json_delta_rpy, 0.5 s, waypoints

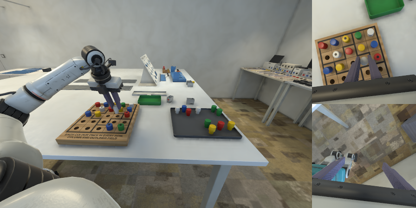R 328 -339 275, 0 0 -100, 0 -100 0, 128. L 359 573 91, 27 20 -94, 58 -81 0, 26. Base. Head 45 28. Camera 135 64 375, 63 62 -46, 70 -71 0

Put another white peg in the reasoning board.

{"right": {"position": {"x": 0.0, "y": 0.1, "z": 0.0}}, "left": {"position": {"x": 0.6, "y": -0.4, "z": -22.2}, "rotation": {"roll": -0.1, "pitch": -0.3, "yaw": -0.2}, "grip": 0.13}, "head": {"pan": -0.5, "tilt": 0.1}}
